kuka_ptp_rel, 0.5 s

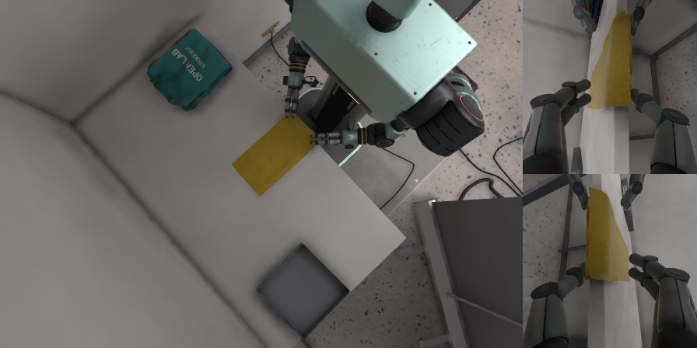R joints -47 -1 74 130 -57 -149, 145 -84 10, 73 64 -24, 31 0 95, 54, tips 0 -37 146, 12 35 147, -12 35 147. L joints -46 -5 71 127 -57 -150, 145 43 8, 73 -64 -24, -31 0 -95, 54, tips 0 36 146, 12 -35 147, -12 -35 147. Torso joints 852. Base. Camera 472 101 1322, -7 -7 -99, -74 68 0

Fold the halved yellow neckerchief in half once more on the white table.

R: PTP_REL {A1 -2.31, A2 -0.07, A3 3.32, A4 -0.71, A5 0.70, A6 1.13}
R: GRIP(53.8)
L: PTP_REL {A1 -2.41, A2 -0.16, A3 3.48, A4 -0.84, A5 0.53, A6 1.15}
L: GRIP(54.3)
